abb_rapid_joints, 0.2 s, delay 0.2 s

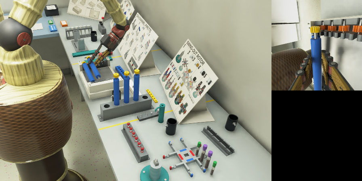R joints -32 44 34 68 15 79 108, 390 306 125, -71 -14 -69, 69 1 -72, 26. Torso joints 341. Base. Camera 121 -1006 886, 31 75 -59, 93 -36 3
MoveAbsJ [-31.8,44.2,33.7,68.0,14.9,78.9,108.4], vmax, fine, tool0;
g_MoveTo 26.4;
Set_torso [340.8];
Set_base [0.0,0.0,0.0];

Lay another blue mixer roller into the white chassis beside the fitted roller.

MoveAbsJ [-31.8,46.9,33.9,66.4,15.0,77.5,108.0], vmax, fine, tool0;
g_MoveTo 16.8;
Set_base [0.0,-0.1,0.0];
